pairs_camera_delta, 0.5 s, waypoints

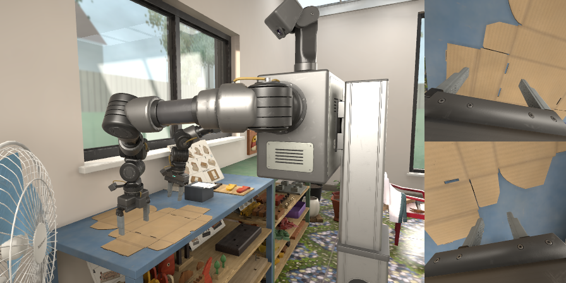R -180 263 1360, -14 97 18, -86 -21 47, 50. L -283 301 1031, -3 98 20, 50 -16 85, 110. Base. Camera 447, -1 -100 -10

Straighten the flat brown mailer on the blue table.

R: position x=+1 y=+0 z=+0 | L: position x=-46 y=-7 z=+22 rotation rx=+1.2 ry=-0.3 rz=+2.6 | base forward=+0 left=+0 turn_left=+0.0
